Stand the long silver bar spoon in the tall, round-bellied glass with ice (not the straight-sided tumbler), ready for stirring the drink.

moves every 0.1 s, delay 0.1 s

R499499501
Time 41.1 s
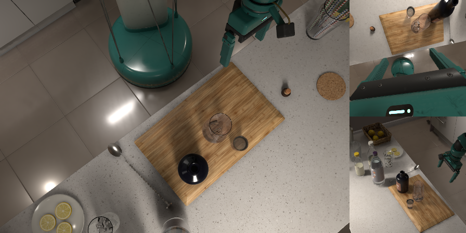C579 R538658322498596473424481437110e513612384

R498501499
R496503496
R492508490502499501500
R487514484503498502490
R480520476504498502500
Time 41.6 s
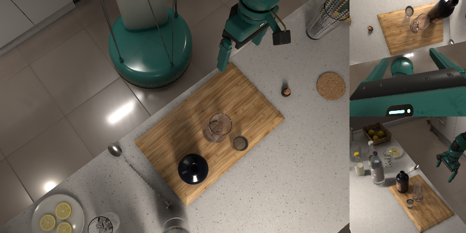C579 R536661318497597475425481436101e512612382

R475524471504498502490
R471528468504497502500
R470529466504497501489
R468529467503497501500
R468529467502497500490
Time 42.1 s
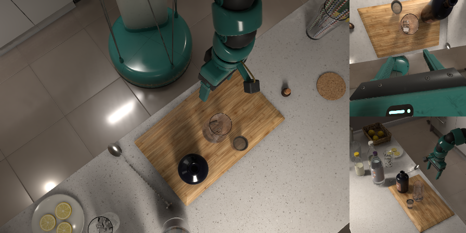C579 R521677300494598483429484431079e503615362

R467529468502498499500
R467529468502498498490
R466528467501498497500
R466529467500497496490
R465528467499498495500
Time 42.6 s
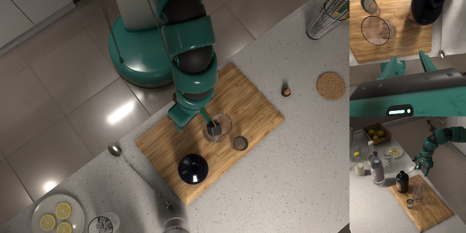C579 R503693283498599486432489428049e490619344

R466527467499498494490
R467526465498498493500
R469526464497498491497
R472524461495498488500e465539476
R477523460493498485500
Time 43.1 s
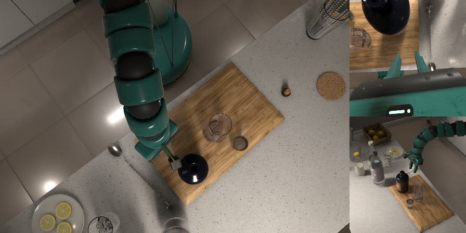C579 R487707264512598484433496426036e472626327

R484520458489498483500
R488515461488500482500
R499507468488500483500
R503505470487501484500
R507504474487502485500
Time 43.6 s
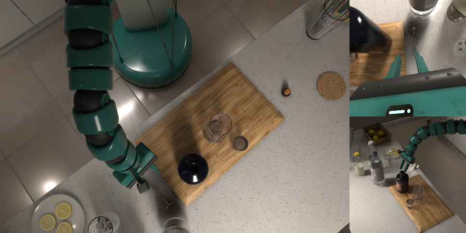C579 R482714246537588469434501425036e456632318

R506503477487503486500e493540506
R506501481488503489500
R507499486489502492500e499526506
R506499490493502493500e497512499
R503500495495501496500
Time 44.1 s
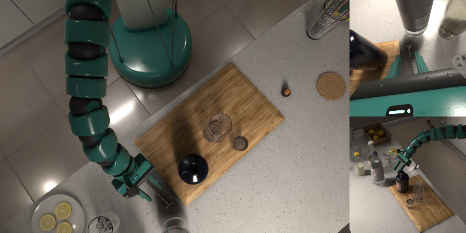C579 R485716236550571451430500428036e451645318

R502499499497500498500
R502499501
hold
hold
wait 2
R502498502
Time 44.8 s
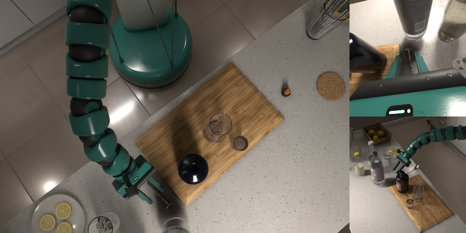C579 R485717235552568449430500429036e450648318

hold
R502498503
hold
hold
R500499501
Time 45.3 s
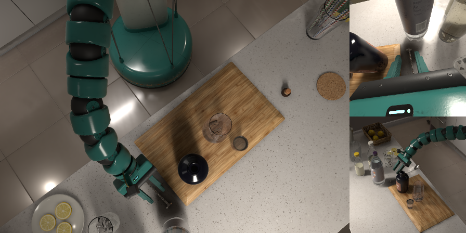C579 R486716235552568449430500428036e451647319

hold
R500501500
R501505500
R502512498
R504520496500500500500
R504525495
R504527497
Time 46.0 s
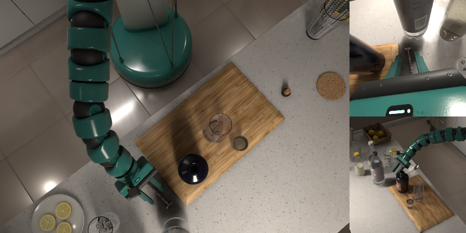C579 R486721234552568449430500428036e450653317

R504523498
R504518499
R503513500
R502508500
R501503500
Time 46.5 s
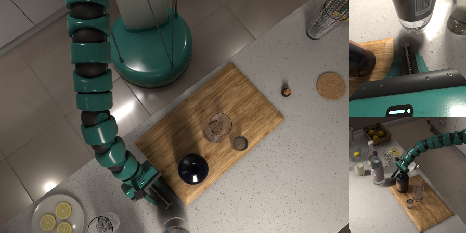C579 R488733232552569449430500429036e449664315

hold
R501499502500500500500
R501499502500500500464
hold
R500498502
hold
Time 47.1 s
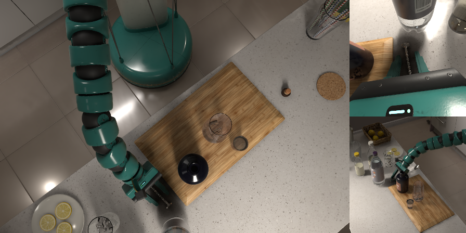C579 R488734231552568449430500429036e448666314

hold
R501499502
hold
hold
hold
hold
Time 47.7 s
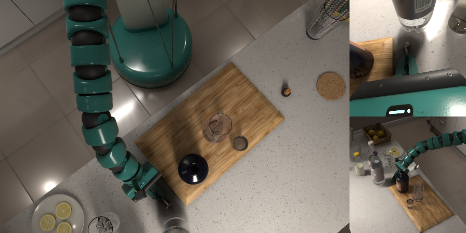C579 R488734231552568449430500429004e448665314

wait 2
R500494502
R500489503e501495503
R502479505500498498500e501491502
R503470506500495496500e496487503
R505461507500492493500e491487500
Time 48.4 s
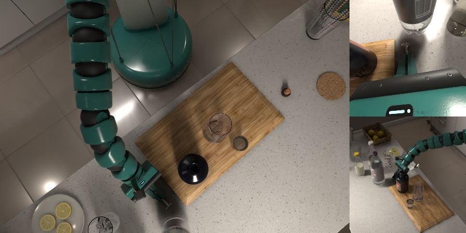C579 R488730232554568449431501428003e448663316

R508453507500489490500e484488497
R511449505498487488500e480491492
R513448503496487487500e480494489
R516449503495488486500e482495490
R518449504494489486500e485497490
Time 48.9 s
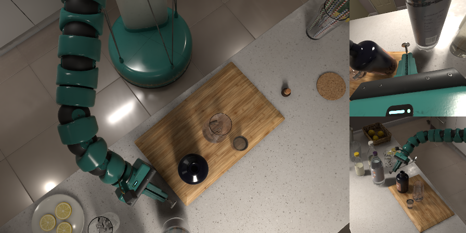C579 R492707234573556459446509416003e442657315

R519449506493490485500e489497492
R521451511493490485500e493499496
R523452514494491485500e496503498
R525452519494490485500e498505499
R527454523494491484500e503508503
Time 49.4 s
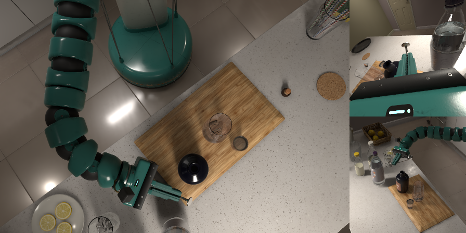C579 R503682238590531469464511407003e438657313

R527456526494492484500e506512505
R529456528494492485500
R528456529495493485500
R529459531496493484500
R529461532496493484500
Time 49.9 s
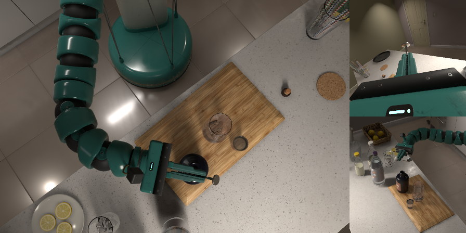C579 R517658250598503481481508402003e441662317

R530462534496494483500
R531465536496495483500
R531471537497496483500
R531472536496496482500
R529479533497497483500
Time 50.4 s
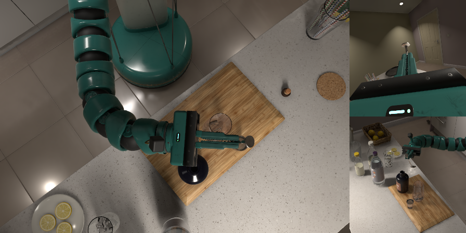C579 R532640267596473492493504400003e449673322

R526484530497498484500
R520489525498498487500
R516492520498499490500
R511495514499499494500
R507498509499499496500
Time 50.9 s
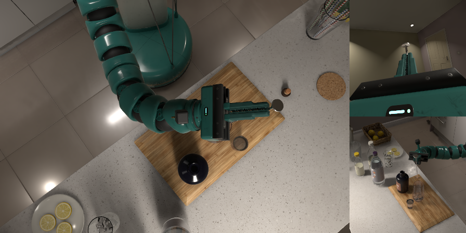C579 R545632282585448497497501400003e462682329

R503500505
hold
hold
hold
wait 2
R501504502500500500509
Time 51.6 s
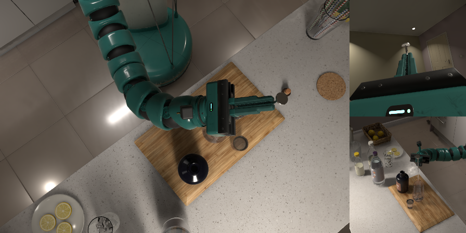C579 R546632283584446498498500400003e463682330

R501510502
R500519502
R498527501
R496532501
R494534501500500501500
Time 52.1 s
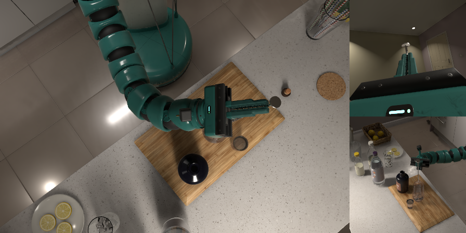C579 R545643283584446498498500400004e461687331

R495534502500500505500
R496533502500500508500
R498527503497500508500
R500523504495500506500
R502518504495500503509
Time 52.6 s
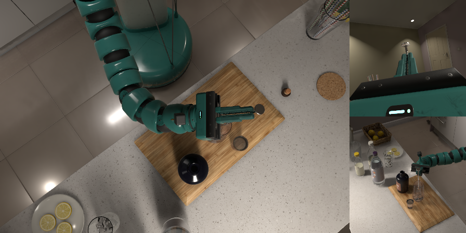C579 R543659284589454499498497400004e457692332

R502515503496500501500
R502513502
R501513502499500500500
R500510502
R500505502
